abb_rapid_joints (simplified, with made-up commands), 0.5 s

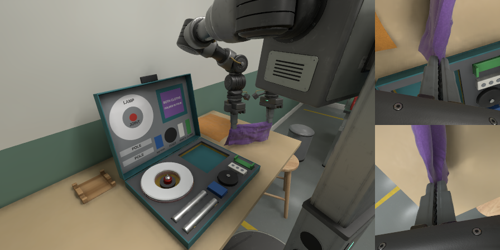R joints 74 32 -110 119 -70 -15 93, 332 -210 123, -18 3 -98, 97 -15 -19, 2. L joints 81 -5 -117 94 -64 0 89, 365 0 123, -19 3 -98, -97 15 19, 2. Torso joints 898. Base. Camera -225 582 546, 77 -43 -47, -48 -88 2
T_ROB_R: MoveAbsJ [73.8,32.4,-109.9,119.1,-70.4,-15.0,93.4], v10, fine, tool0;
T_ROB_R: g_MoveTo 2.3;
T_ROB_L: MoveAbsJ [80.8,-5.1,-117.3,93.6,-64.3,0.4,89.4], v10, fine, tool0;
T_ROB_L: g_MoveTo 2.3;
Set_torso [897.9];
Set_base [0.0,0.0,0.0];

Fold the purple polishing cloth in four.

T_ROB_R: MoveAbsJ [68.4,34.4,-107.4,128.8,-67.6,-15.1,116.1], v200, fine, tool0;
T_ROB_R: g_MoveTo 1.5;
T_ROB_L: MoveAbsJ [82.7,-9.6,-119.8,89.0,-67.5,12.3,71.8], v50, fine, tool0;
T_ROB_L: g_MoveTo 3.0;
Set_base [-0.1,0.0,0.0];
